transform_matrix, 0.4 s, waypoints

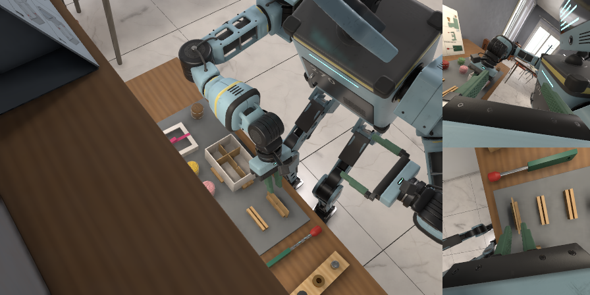R 455 68 91, 5 34 -94, 99 -16 0, 20. L 354 220 310, -1 -100 -7, -94 -2 34, 110. Camera 1011 357 1232, -40 -36 -84, -70 71 3
right matrix: 0.154 0.987 0.053 0.455 0.925 -0.163 0.344 0.068 0.348 -0.004 -0.938 0.091; gripper: 0.020
left matrix: 0.343 -0.939 -0.009 0.354 -0.069 -0.015 -0.997 0.220 0.937 0.343 -0.070 0.310; gripper: 0.110

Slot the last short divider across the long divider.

right matrix: 0.160 0.986 0.051 0.456 0.926 -0.168 0.338 0.072 0.342 -0.007 -0.940 0.046
left matrix: 0.343 -0.939 -0.010 0.354 -0.069 -0.015 -0.998 0.220 0.937 0.343 -0.070 0.310
